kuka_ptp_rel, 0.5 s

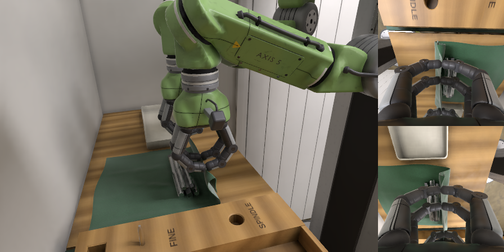R joints -27 -6 60 62 114 155 -39, 462 -1 67, -1 0 -100, -100 0 1, 0, tips 18 -7 131, 18 7 131, -18 7 131, -18 -6 131. L joints -9 -24 75 61 119 149 -52, 457 140 62, -1 0 -100, 100 0 -1, 0, tips 18 8 130, 18 -6 130, -18 -8 130, -18 6 131. Torso joints 694. Base. Camera 554 516 314, -18 -90 -40, -98 22 -5

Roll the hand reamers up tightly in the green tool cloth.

R: PTP_REL {A1 2.45, A2 12.18, A3 -13.78, A4 -2.46, A5 8.17, A6 -9.90, A7 5.73}
L: PTP_REL {A1 0.81, A2 12.61, A3 -10.96, A4 -4.73, A5 5.27, A6 -6.73, A7 4.46}
